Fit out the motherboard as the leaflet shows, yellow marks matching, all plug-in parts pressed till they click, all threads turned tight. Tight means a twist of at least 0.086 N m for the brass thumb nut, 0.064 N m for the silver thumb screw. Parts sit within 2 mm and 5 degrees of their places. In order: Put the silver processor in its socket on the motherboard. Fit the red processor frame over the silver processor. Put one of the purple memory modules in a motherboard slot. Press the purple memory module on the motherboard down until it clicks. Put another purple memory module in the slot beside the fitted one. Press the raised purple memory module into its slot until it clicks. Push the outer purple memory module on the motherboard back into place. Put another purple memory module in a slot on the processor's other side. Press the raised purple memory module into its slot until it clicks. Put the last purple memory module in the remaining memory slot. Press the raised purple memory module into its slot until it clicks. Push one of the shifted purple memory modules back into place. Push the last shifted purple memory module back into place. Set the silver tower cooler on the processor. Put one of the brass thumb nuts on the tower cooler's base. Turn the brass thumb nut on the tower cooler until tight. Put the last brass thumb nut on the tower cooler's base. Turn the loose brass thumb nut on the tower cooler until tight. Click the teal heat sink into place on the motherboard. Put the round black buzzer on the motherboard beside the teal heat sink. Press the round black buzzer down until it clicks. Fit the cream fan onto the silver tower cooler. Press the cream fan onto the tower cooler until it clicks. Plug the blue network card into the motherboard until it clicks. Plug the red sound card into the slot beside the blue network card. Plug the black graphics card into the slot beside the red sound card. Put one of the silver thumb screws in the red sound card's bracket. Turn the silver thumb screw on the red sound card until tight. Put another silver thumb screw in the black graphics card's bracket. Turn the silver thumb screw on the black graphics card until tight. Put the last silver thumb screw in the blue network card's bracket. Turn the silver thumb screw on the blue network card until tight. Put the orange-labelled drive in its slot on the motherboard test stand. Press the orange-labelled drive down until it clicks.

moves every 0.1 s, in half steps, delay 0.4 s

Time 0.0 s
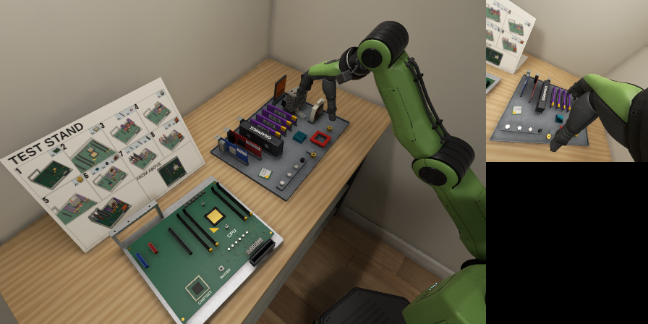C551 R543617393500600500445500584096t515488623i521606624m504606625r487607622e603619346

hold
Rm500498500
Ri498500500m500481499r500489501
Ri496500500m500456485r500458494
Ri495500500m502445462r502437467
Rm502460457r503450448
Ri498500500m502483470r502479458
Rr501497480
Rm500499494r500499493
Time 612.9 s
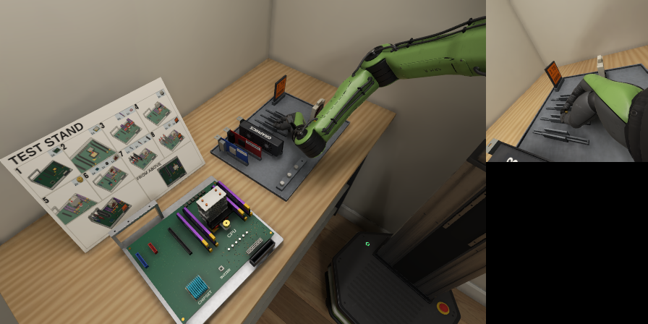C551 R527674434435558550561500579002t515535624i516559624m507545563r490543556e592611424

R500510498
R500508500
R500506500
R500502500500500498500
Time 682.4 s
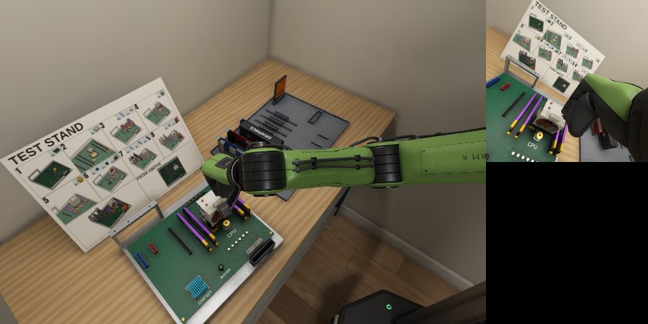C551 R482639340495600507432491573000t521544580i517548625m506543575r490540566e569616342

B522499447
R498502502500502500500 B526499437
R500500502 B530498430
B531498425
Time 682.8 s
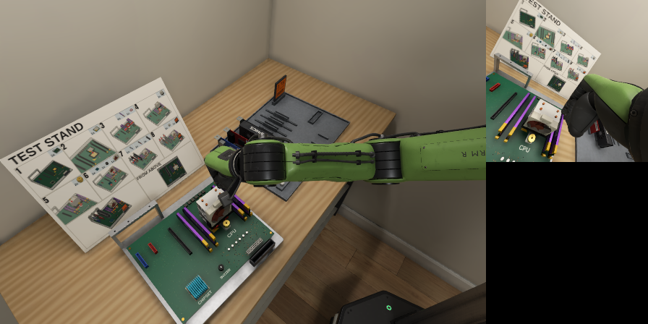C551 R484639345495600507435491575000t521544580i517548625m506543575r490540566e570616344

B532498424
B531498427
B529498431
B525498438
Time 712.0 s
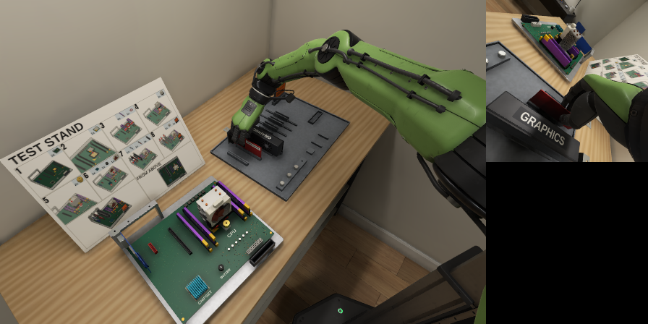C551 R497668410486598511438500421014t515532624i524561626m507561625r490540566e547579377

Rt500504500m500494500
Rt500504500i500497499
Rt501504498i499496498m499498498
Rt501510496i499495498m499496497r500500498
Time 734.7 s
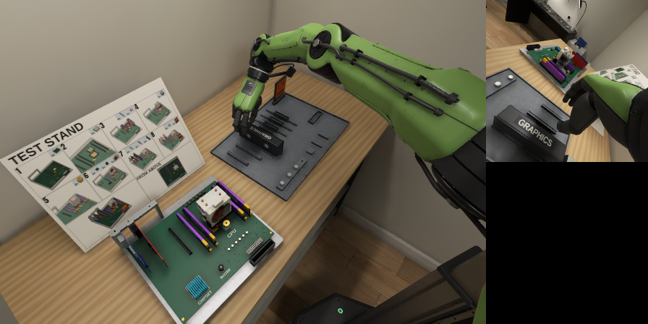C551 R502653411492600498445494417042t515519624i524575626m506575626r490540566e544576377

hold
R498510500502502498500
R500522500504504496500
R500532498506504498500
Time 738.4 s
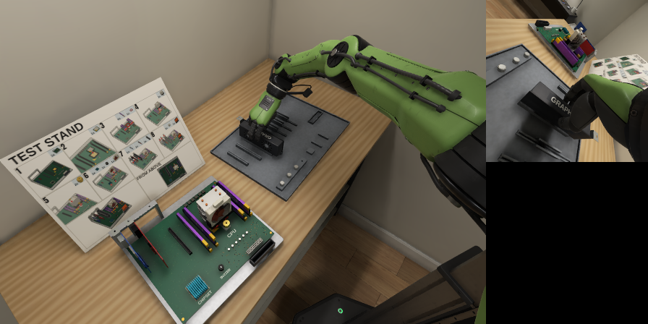C551 R511668416486598511438500422026t515526624i523567626m506567625r490542557e553581377

hold
R500496500
hold
R500498500500500500500
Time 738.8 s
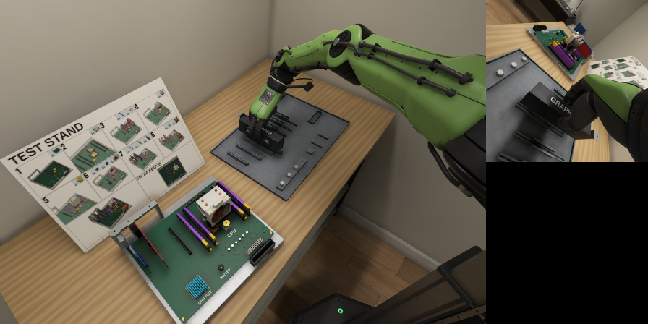C551 R511662416486598511438500422026t515526624i523567626m506567625r490543556e553576377

hold
R492490492496500498500
R463470474488500493500
R438454457481498489500
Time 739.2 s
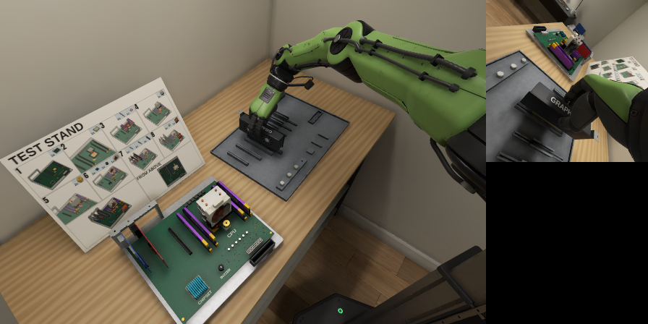C551 R511661417486598511438500422026t515526624i523567626m506567625r490543556e553574377

R429446446479494489500
R433444441479492489500
R437444439481490489500
R439444437483488489500
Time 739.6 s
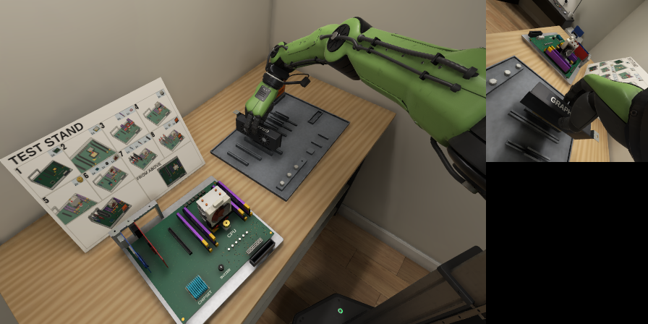C551 R506657413489599505438497422026t515526624i523567626m506567625r490543556e550573377

R441444433483486489500
R443444429485484489500
R447446427486482489500
R452448426486482489500
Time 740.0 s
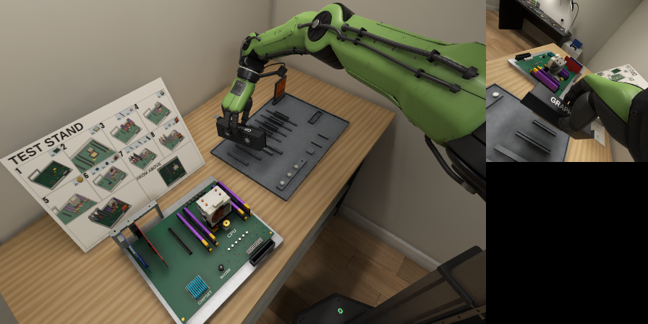C551 R492646400498599490443491419026t515526624i523567626m506567625r490543556e540566376

R454448422488482489500
R454452420490482490500
R456456416492482490500
R458462412494482490500
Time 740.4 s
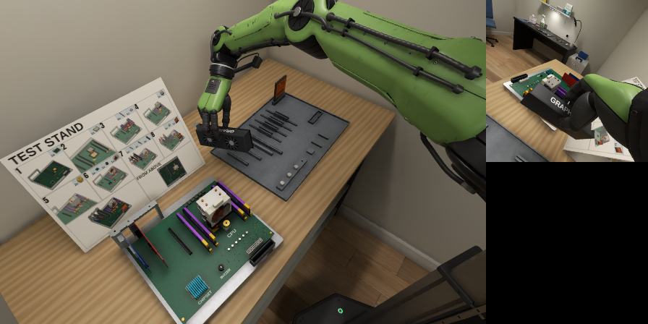C551 R480635385509597479452486413026t515526624i523567626m506567625r490543556e530559373

R458470408498484492500
R461480404500488496500
R463496402502492498500
R466510406506498502500
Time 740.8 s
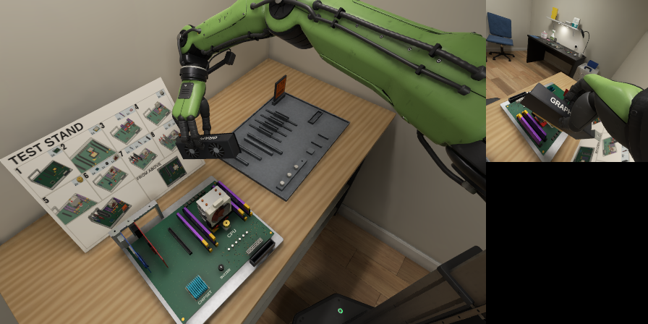C551 R471626368520595475463484409026t515526624i523567626m506567625r490543556e520552369

R470522416510504506500
R474532427510508510500
R479538439509512512500
R482538449509516514500
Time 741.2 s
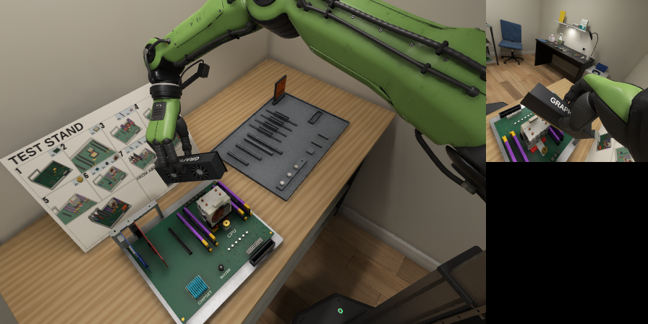C551 R463623347525594479470486406026t515526624i523567626m506567625r490543556e513545363

R484538457511518515500
R486538463511520515500
R489534471511522515500
R491528478509520512500
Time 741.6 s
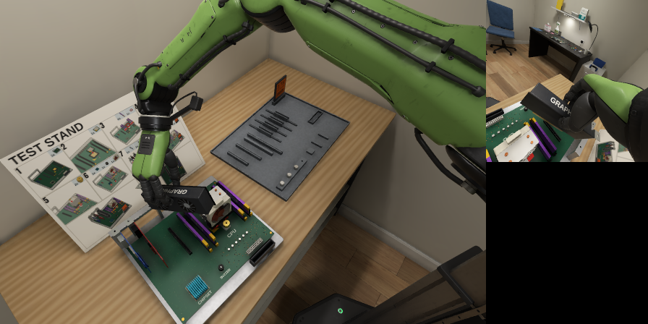C551 R458631333517597485465492407026t515526624i523567626m506567625r490543556e510541360

R497516488504512508500
hold
hold
R496512496504510506500
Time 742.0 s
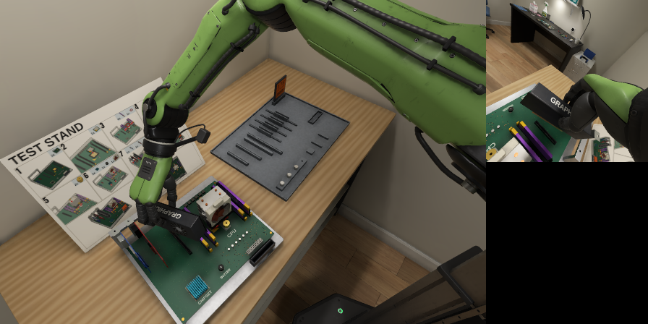C551 R455638325506599491453495412026t515526624i523567626m506567625r490543556e510541361

R496524490509520512500
R499526488511522515500
R498520490513522515500
R500516492513522513500
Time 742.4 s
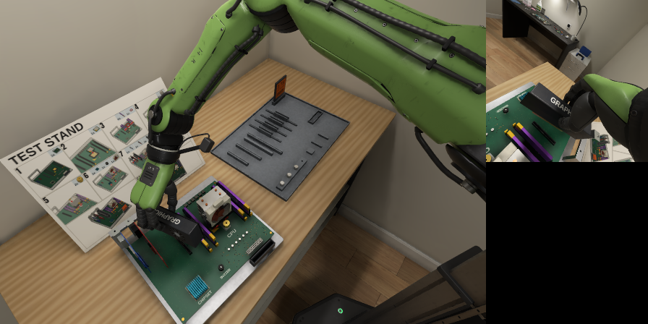C551 R454640325503600492449495414026t515526624i523567626m506567625r490543556e511542362

R502514494514520511500
R502506496510512506500
hold
hold
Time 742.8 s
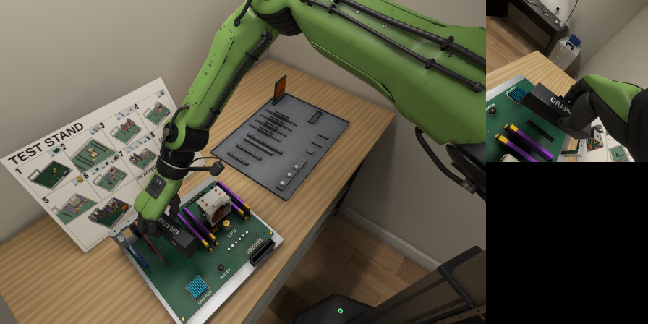C551 R453646323492600502436496423026t515526624i523567626m506567625r490543556e513544363

hold
R500504500e502508502
R502518500e502522502
R500534498e502534500
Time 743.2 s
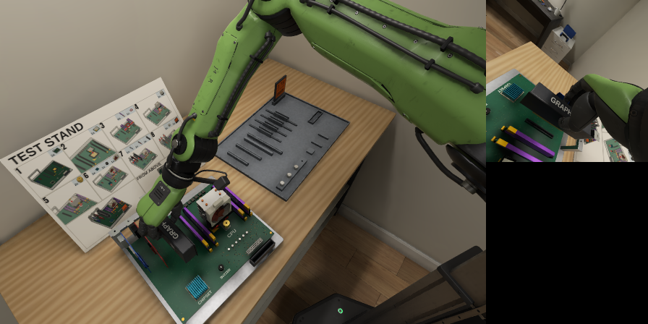C551 R453647323488599508431498428026t515526624i523567626m506567625r490543556e513544363

R498542498e500542500
R498542498e500544500
R498532498e500536500
R500516498e500520500
hold
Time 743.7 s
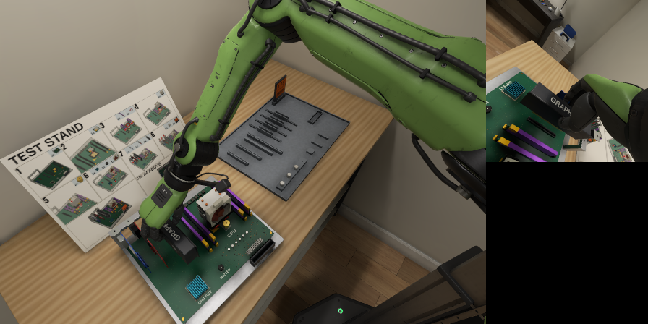C551 R454651323488599508431498428026t515526624i523567626m506567625r490543556e514548364

hold
hold
hold
R494498506504504498500
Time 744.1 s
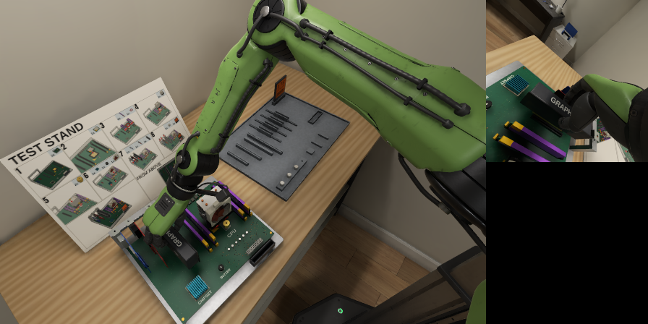C551 R453658323488599508431498428026t515526624i523567626m506567625r490543556e513555364

R487498511506506498500
R490498510
hold
hold
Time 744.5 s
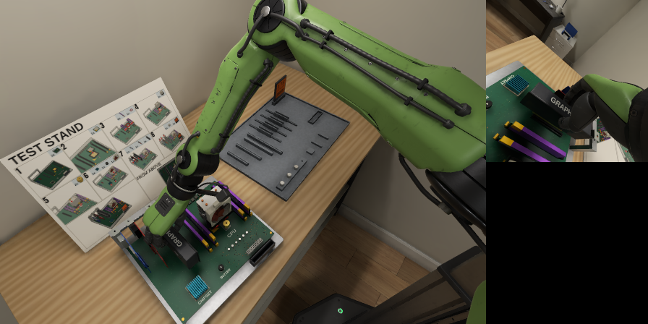C551 R453658323489599508430498428026t515526624i523567626m506567625r490543556e513555364

hold
hold
hold
R500500496
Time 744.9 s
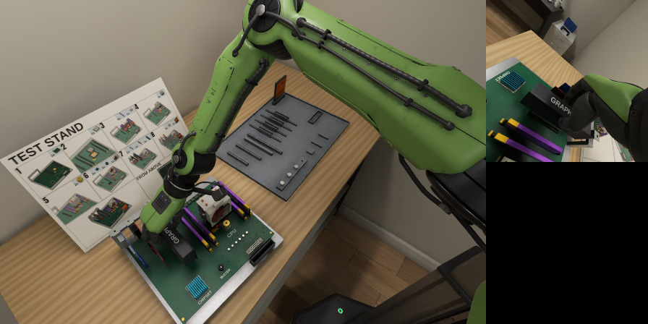C551 R452658325489599511429500430026t515526624i523567626m506567625r490543556e512553362

Ri499487496m500489496
hold
hold
hold
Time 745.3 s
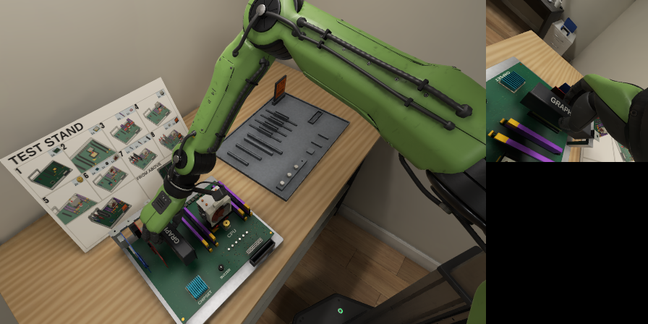C551 R452658325489599511429500430026t515526624i523567626m506567625r490543556e512553362

hold
R500502498
R500504498
R500504498
R500504500
